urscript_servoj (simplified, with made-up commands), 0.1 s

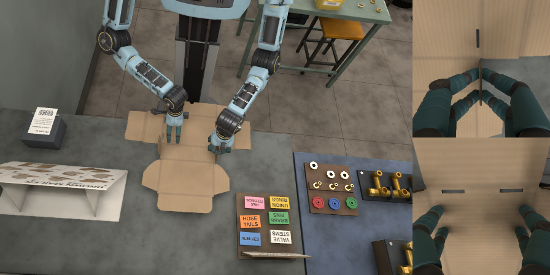R joints 24 19 -61 89 30 -85 -125, 378 -64 16, 0 0 -100, -100 -1 0, 105, tips 19 -61 132, 19 61 131, -19 61 132, -19 -60 132. L joints 24 7 -31 77 19 -95 -61, 475 117 60, -2 0 -100, 0 100 0, 0, tips 18 5 130, 19 -7 130, -19 -7 130, -19 5 130. Torso joints 854. Base. Camera 946 -26 1062, -45 8 -89, -5 99 12
right: servoj([0.4238, 0.3368, -1.0611, 1.5507, 0.5319, -1.4869, -2.1882])
right: rq_move(15)
right: set_thumb([0.019, -0.061, 0.132])
right: set_index([0.019, 0.061, 0.131])
right: set_middle([-0.019, 0.061, 0.132])
right: set_ring([-0.019, -0.060, 0.132])
left: servoj([0.4235, 0.1233, -0.5461, 1.3430, 0.3235, -1.6653, -1.0704])
left: rq_move(255)
left: set_thumb([0.018, 0.005, 0.130])
left: set_index([0.019, -0.007, 0.130])
left: set_middle([-0.019, -0.007, 0.130])
left: set_ring([-0.019, 0.005, 0.130])
set_torso([0.854])
set_base([0.000, 0.000, 0.0000])

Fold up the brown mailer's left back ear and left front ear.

right: servoj([0.4233, 0.3316, -1.0615, 1.5307, 0.5334, -1.4784, -2.1910])
right: set_index([0.019, 0.060, 0.132])
left: servoj([0.1899, 0.2329, -0.5922, 1.6779, 0.1518, -1.4902, -0.9638])
left: set_thumb([0.018, -0.018, 0.115])
left: set_index([0.019, 0.027, 0.106])
left: set_middle([-0.019, 0.028, 0.105])
left: set_ring([-0.019, -0.027, 0.105])
set_base([0.000, 0.000, 0.0004])
